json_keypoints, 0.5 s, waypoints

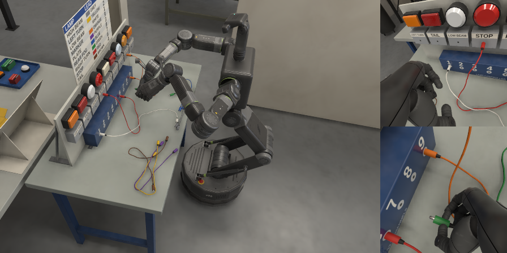R 573 76 58, 41 52 -75, 5 -83 -55, 1, tips 18 35 106, 19 57 107, 6 45 63, -10 43 56, -22 41 51. L 432 334 277, 23 -26 -94, -76 -65 0, 18, tips 17 -24 106, 17 -70 108, 7 -44 74, -10 -40 66, -21 -39 60. Base. Camera 57 1428 1299, 8 -68 -73, -98 -20 8
{"right": {"points": [523.9, 14.0, 148.0, 572.8, 85.1, 64.0, 573.8, 67.8, 52.5], "thumb": [17.7, 34.9, 105.5], "index": [18.7, 56.8, 107.4], "middle": [6.2, 44.7, 63.0], "ring": [-10.0, 43.4, 55.8], "little": [-21.6, 41.3, 51.0]}, "left": {"points": [405.2, 365.7, 389.5, 417.9, 321.5, 277.0, 446.9, 346.6, 277.0], "thumb": [16.6, -23.6, 106.4], "index": [17.0, -70.3, 107.6], "middle": [6.6, -43.6, 74.4], "ring": [-9.7, -40.1, 66.3], "little": [-21.2, -38.8, 59.7]}, "base": [0.0, 0.0, 0.000]}

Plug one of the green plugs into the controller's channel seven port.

{"right": {"points": [544.1, 17.5, 127.3, 597.1, 87.9, 45.2, 597.4, 71.4, 33.8], "thumb": [19.7, 49.9, 98.5], "index": [21.7, 41.8, 99.4], "middle": [6.2, 45.7, 62.0], "ring": [-10.2, 43.7, 55.6], "little": [-21.6, 42.3, 50.0]}, "left": {"points": [404.8, 364.9, 389.8, 417.6, 320.8, 277.3, 446.7, 346.0, 277.3], "thumb": [16.5, -23.5, 106.5], "index": [16.5, -70.6, 108.1], "middle": [6.6, -43.6, 74.5], "ring": [-9.7, -40.1, 66.5], "little": [-20.9, -38.9, 59.6]}, "base": [0.0, 0.2, 0.000]}
